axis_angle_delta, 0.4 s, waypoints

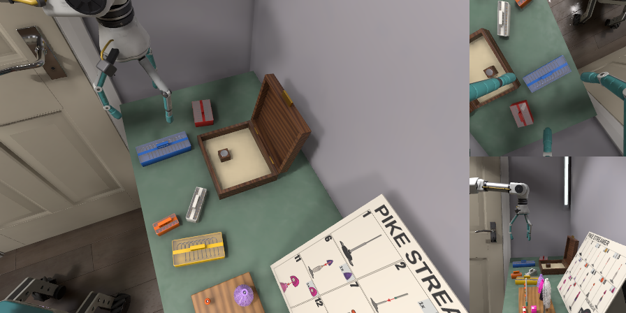R 588 -425 182, 0 0 -100, 42 91 0, 117, tips 0 -64 200, 57 33 200, -57 32 200. Base. Camera 206 -689 645, 52 9 -85, 19 -98 1

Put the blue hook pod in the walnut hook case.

position: 0.0 0.0 -8.0; rotation: -0.02 0.00 -1.00 20.5; gripper: 8.3; thumb: 0.0 1.9 0.0; index: -1.6 -0.9 0.0; middle: 1.6 -0.9 0.0
base: 0.0 0.0 0.0
